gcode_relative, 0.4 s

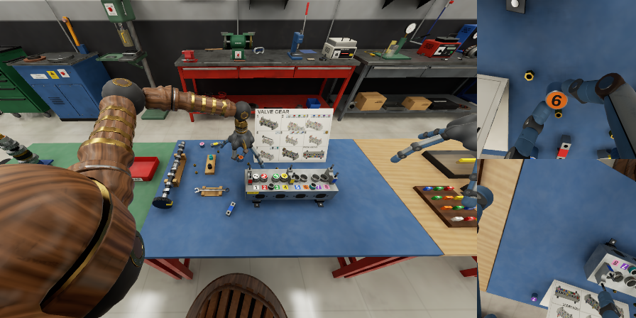R 652 -455 303, 0 0 -100, 0 100 0, 195, tips 0 -110 179, 146 0 157, 0 109 179, -146 0 157. L 707 234 58, 0 0 -100, -97 24 0, 26, tips 0 23 178, 136 0 165, 0 -22 178, -136 0 165. Base. Head 20 46. Camera 113 27 693, 65 24 -72, 35 -94 0

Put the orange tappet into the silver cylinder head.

T1 G91 G1 X0.1 Y-0.4 Z-0.2
T2 G91 G1 X3.5 Y-66.1 Z64.1 A0.0 B0.0 C0.0 S10.6
T2 M100 (index) -9.0 0.0 5.3
T2 M100 (ring) 9.0 0.0 5.2
